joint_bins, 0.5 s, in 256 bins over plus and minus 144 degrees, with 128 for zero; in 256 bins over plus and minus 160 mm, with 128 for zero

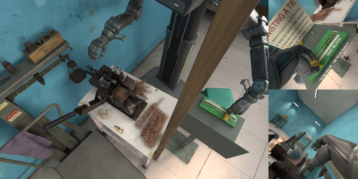R joints 2 12 -21 118 -6 -38 17, 535 -83 285, 64 18 -74, 72 20 67, 35, tips 12 15 105, 18 63 106, 3 63 105, -10 64 102, -23 65 92. L joints -48 30 46 88 81 -54 -61, 152 560 79, -12 1 -99, -99 11 12, 19, tips 14 -22 104, 20 -54 105, 5 -54 105, -8 -36 47, -18 -35 43. Torso joints 859. Base. Camera 771 460 925, -33 -38 -87, -73 69 -2

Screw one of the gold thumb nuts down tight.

128 128 128 128 128 128 128 113 128 128 128 128 128 128 128 128 128 128 128 128 128 128 128 128 142 117 118 140 117 93 16 129 139 131 129 124 129 128 122 130 128 128 128 128 128 128 128 128 128 128
